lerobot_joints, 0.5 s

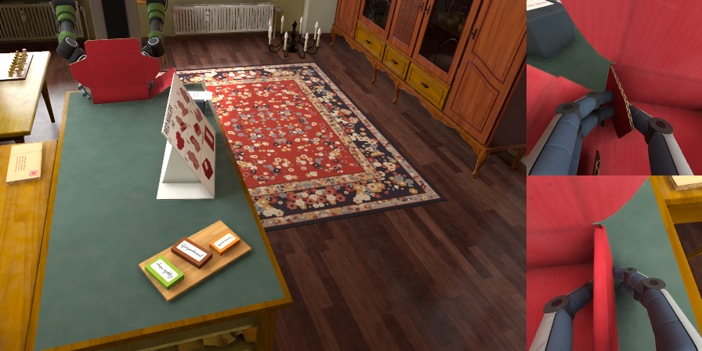R joints -3 1 77 55 -51 50, 592 -127 24, 65 2 -76, 3 -100 0, 10, tips 0 -18 144, 12 4 147, -12 13 144. L joints -7 -5 77 79 -36 26, 588 105 43, 83 -3 -56, 4 -99 11, 0, tips 0 9 146, 12 -10 147, -12 -6 145. Torso joints 737. Base. Camera 2434 101 942, -75 25 -61, 27 96 6
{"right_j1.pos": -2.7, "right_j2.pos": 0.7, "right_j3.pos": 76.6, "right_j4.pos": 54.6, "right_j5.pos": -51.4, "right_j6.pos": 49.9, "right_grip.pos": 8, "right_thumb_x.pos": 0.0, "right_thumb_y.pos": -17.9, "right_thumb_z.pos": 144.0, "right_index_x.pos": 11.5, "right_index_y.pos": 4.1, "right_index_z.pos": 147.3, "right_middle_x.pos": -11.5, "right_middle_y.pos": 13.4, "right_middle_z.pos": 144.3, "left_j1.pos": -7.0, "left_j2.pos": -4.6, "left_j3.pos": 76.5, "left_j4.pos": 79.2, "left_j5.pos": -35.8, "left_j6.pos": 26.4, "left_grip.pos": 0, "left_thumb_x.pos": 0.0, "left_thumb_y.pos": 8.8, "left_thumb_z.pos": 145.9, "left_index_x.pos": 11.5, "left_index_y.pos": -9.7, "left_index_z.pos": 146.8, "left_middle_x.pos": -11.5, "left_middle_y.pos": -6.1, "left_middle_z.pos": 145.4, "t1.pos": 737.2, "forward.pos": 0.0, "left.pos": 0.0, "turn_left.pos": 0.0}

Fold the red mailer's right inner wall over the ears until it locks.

{"right_j1.pos": -3.1, "right_j2.pos": 0.3, "right_j3.pos": 76.7, "right_j4.pos": 54.9, "right_j5.pos": -50.4, "right_j6.pos": 49.4, "right_grip.pos": 0, "right_thumb_x.pos": 0.0, "right_thumb_y.pos": -12.7, "right_thumb_z.pos": 142.3, "right_index_x.pos": 11.5, "right_index_y.pos": -5.4, "right_index_z.pos": 144.0, "right_middle_x.pos": -11.5, "right_middle_y.pos": 14.2, "right_middle_z.pos": 145.1, "left_j1.pos": -7.0, "left_j2.pos": -4.6, "left_j3.pos": 76.7, "left_j4.pos": 79.4, "left_j5.pos": -35.9, "left_j6.pos": 26.0, "left_grip.pos": 0, "left_thumb_x.pos": 0.0, "left_thumb_y.pos": -0.3, "left_thumb_z.pos": 141.9, "left_index_x.pos": 11.5, "left_index_y.pos": -1.7, "left_index_z.pos": 143.8, "left_middle_x.pos": -11.5, "left_middle_y.pos": -2.1, "left_middle_z.pos": 144.4, "t1.pos": 737.5, "forward.pos": 0.0, "left.pos": -0.1, "turn_left.pos": 0.0}
